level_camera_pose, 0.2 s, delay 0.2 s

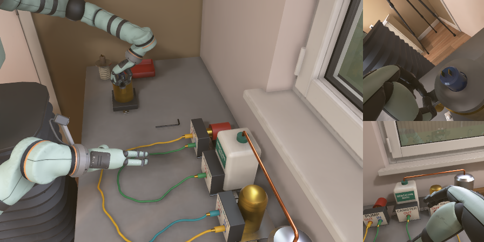R -127 506 503, 21 62 76, 97 -2 -25, 81, tips 13 -10 103, 18 89 104, 3 90 105. L -224 637 1000, 0 100 0, 92 0 39, 0, tips 17 -31 90, 16 -48 92, 6 -37 55. Base. Camera 751, 1 63 78, 100 -1 0
R468626376521562576597498475081t500500500i500500500m500500500 L444659500500600500592500539000t500500500i500500500m500500500 B500500500

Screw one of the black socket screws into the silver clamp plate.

L444659500500600500592500538004t498503500i501497500m500500501
